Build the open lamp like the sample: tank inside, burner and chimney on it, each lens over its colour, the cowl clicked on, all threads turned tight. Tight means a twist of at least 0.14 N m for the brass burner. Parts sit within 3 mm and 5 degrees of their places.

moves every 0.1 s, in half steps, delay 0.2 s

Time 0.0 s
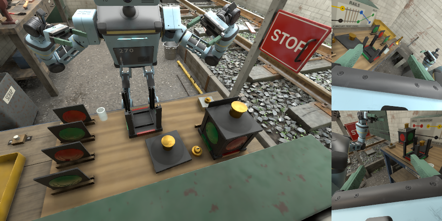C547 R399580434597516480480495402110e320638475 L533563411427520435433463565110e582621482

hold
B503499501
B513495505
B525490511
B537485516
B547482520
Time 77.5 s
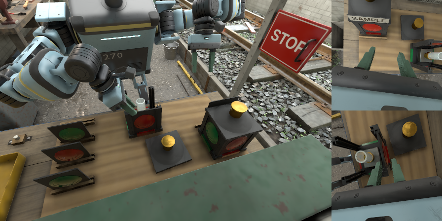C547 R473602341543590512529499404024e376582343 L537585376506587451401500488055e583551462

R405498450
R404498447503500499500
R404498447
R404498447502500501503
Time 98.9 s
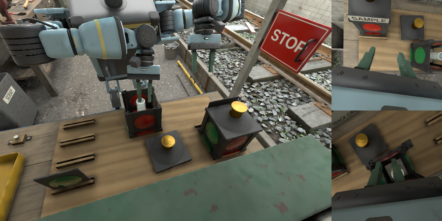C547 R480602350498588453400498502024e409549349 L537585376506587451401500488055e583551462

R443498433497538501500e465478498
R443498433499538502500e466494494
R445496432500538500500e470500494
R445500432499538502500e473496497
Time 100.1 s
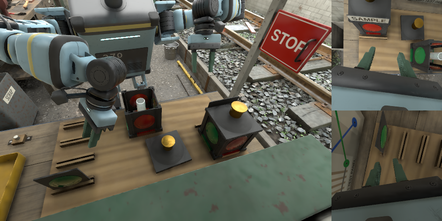C547 R443601306460587471437496577030e393544347 L537585376506587451401500488055e583551462

R456514449499534502500
R464520458497532501500
R473528474497522501500
R483530488498512499500
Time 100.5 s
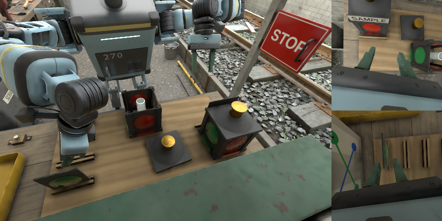C547 R433601295453586482457496590030e395548346 L537585376506587451401500488055e583551462

R491520497
R496506499500502500500
hold
hold
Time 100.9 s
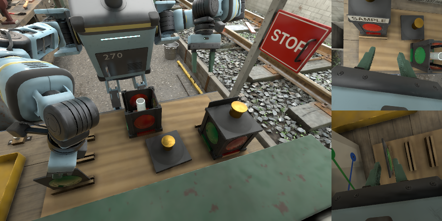C547 R428607290451586488471497596030e396553345 L537585376506587451401500488055e583551462

R496512499502498501500
R491522497504498501500
R487528495504498501500
R485528495
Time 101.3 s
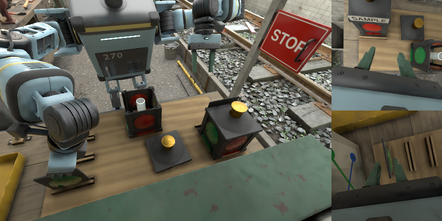C547 R428608290450586489471496596030e396553345 L537585376506587451401500488055e583551462

R484526497502500501500
R485522499
R494514500
R498504499
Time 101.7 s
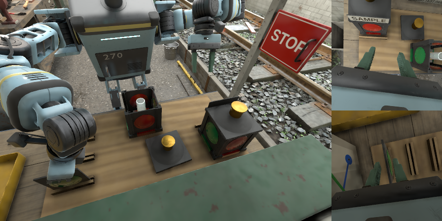C547 R425614289450586490470494595030e394556344 L537585376506587451401500488055e583551462

hold
R500498500500500500470
hold
R500500500
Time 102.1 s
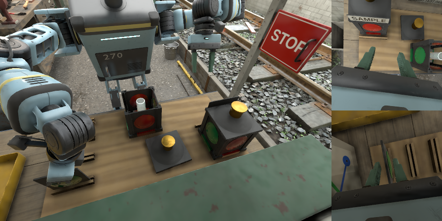C547 R424616289450586490470493595030e394557344 L537585376506587451401500488055e583551462

hold
hold
hold
hold
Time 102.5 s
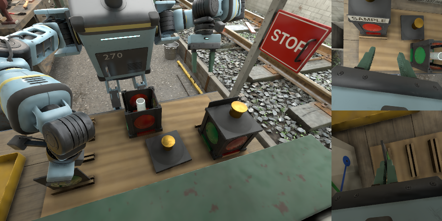C547 R424615289450586490470493595004e394557344 L537585376506587451401500488055e583551462

hold
R500480500
R501460503500498500500
R507448511498490499500
R515448524500478500500
R521450537500468500500
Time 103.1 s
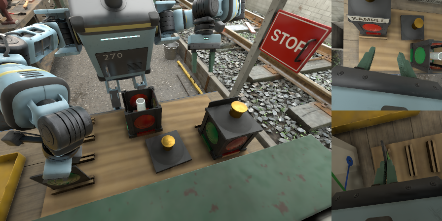C547 R424610289450586490469494595004e393555344 L537585376506587451401500488055e583551462

R527456550499464497500
R530460555499462497500
R531462557501462498500
R531466557500464500500
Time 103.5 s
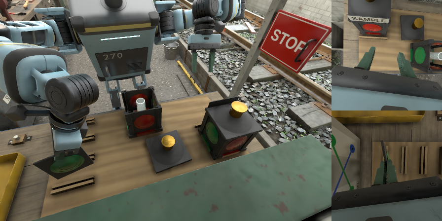C547 R429600298455586477447495585004e386547346 L537585376506587451401500488055e583551462

R533466558500464500500e487466512
R533466558501462498500
R535464559501462498500
R533466558499462497500
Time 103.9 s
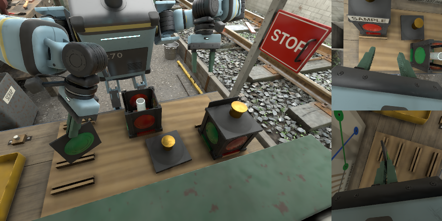C547 R436593310464586465425495566004e381539348 L537585376506587451401500488055e583551462

R534468561499462497500
R534466561498462499500
R534466561500462500500
R536468561501462498500
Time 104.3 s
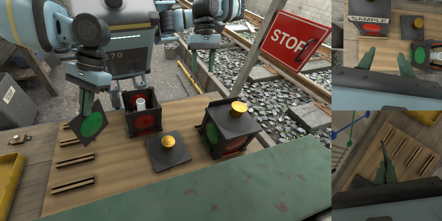C547 R443585323477587456409497542004e379534350 L537585376506587451401500488055e583551462

R536470561501464498500
R534470561498464499500e504474514
R534470561499462497500
R532474560501460498500
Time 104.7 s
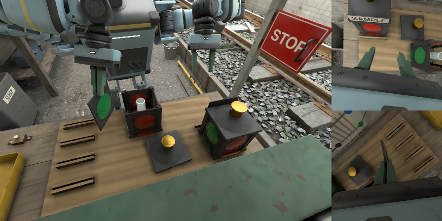C547 R450579336491587451401498515004e379530352 L537585376506587451401500488055e583551462

R530478555501462498500
R529486550499466497500
R527494545498468499500
R517508529500476500500
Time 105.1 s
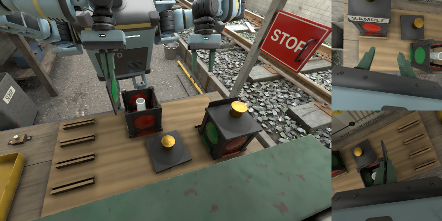C547 R457573349506586450401500487004e380526355 L537585376506587451401500488055e583551462

R508520513500486500500
R503516503
hold
hold
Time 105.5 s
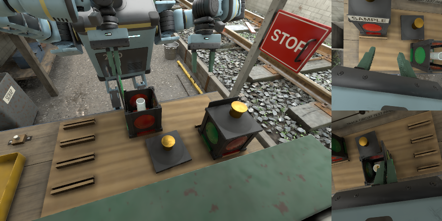C547 R460575354514586451404500472004e380527354 L537585376506587451401500488055e583551462

R499500502500500500500
R499504502
R499508502
R501510504500498500500
R501510504
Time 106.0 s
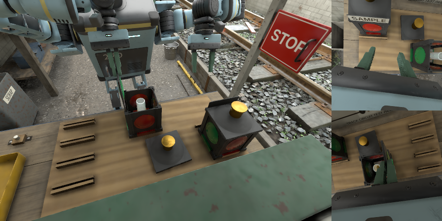C547 R460576355514586451404500472004e381527354 L537585376506587451401500488055e583551462

R499510502
R500510500
R500510500
R500510500
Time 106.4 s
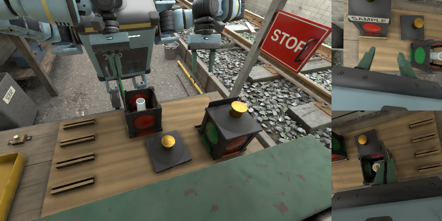C547 R460579355515586451404500471004e381528353 L537585376506587451401500488055e583551462

R500506500
hold
hold
R500518500
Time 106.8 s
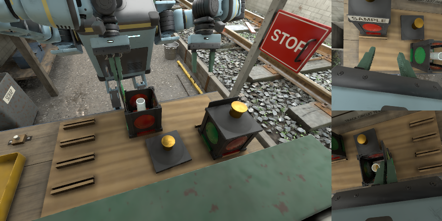C547 R460581355515586451404500471004e381529353 L537585376506587451401500488055e583551462

R500542500e506512494
R500566500e512522489
R500578500e516534484
R501584498e517538483
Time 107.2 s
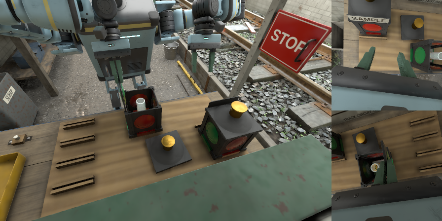C547 R460583355515586451404500471004e382531352 L537585376506587451401500488055e583551462

R501582498501500503500
R500566500
R500550500500502500500
R500534500
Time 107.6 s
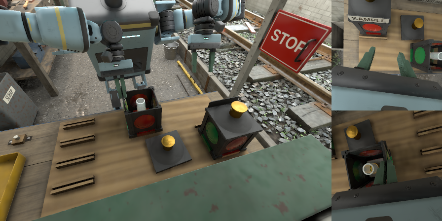C547 R461600355514586451404500471004e385538348 L537585376506587451401500488055e583551462

R498524499500500500500
R498514499
hold
hold
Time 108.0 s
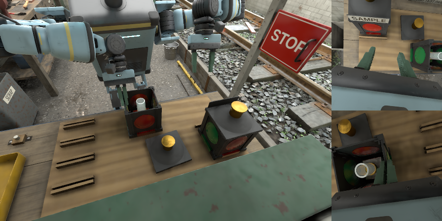C547 R461610355514586451404499471004e387543347 L537585376506587451401500488055e583551462

R500500500500500500500
hold
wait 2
R501500498500500500520
hold
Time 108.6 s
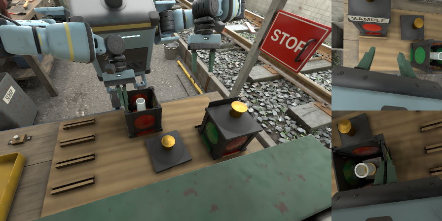C547 R461611355514586451404499471004e387543347 L537585376506587451401500488055e583551462

hold
hold
hold
hold
